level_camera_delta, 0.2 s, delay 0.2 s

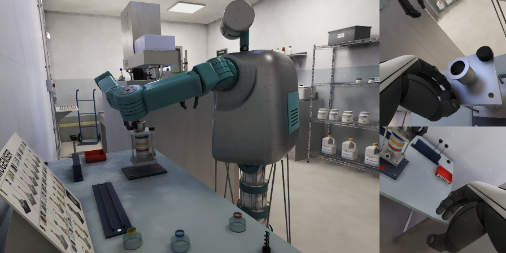R -3 135 1395, 0 100 0, -98 0 -18, 38, tips 14 20 124, 24 73 125, 7 73 125. L -268 185 1092, 0 100 -1, -50 -1 -87, 24, tips 22 -30 124, 24 -70 126, 5 -68 125. Base. Camera 393, -1 18 98, 100 3 0

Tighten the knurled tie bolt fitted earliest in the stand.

R500499499t500500500m500500500 L501500502501413500494t493497501i499508499m502499500 B500500500
